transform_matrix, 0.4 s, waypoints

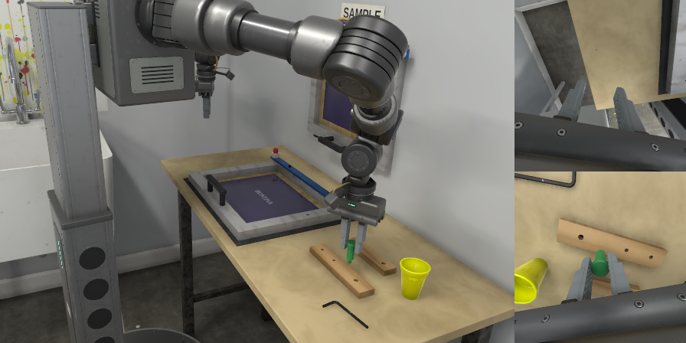R 357 -487 79, 0 0 -100, -41 91 0, 22. L 399 340 171, 0 0 -100, -50 -87 0, 40. Base. Camera -286 -1127 602, 49 79 -37, 86 -51 3
right matrix: -0.914 -0.405 0.000 0.357 -0.405 0.914 -0.001 -0.487 0.001 -0.001 -1.000 0.079; gripper: 0.022
left matrix: 0.865 -0.501 0.004 0.399 -0.501 -0.865 0.003 0.340 0.002 -0.005 -1.000 0.171; gripper: 0.040
base: 0.000 0.000 0.000

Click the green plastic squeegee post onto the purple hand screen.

right matrix: -0.914 -0.406 -0.002 0.401 -0.406 0.914 -0.001 -0.338 0.003 0.000 -1.000 0.090; gripper: 0.000
left matrix: 0.865 -0.501 0.003 0.400 -0.501 -0.865 0.002 0.340 0.002 -0.004 -1.000 0.171
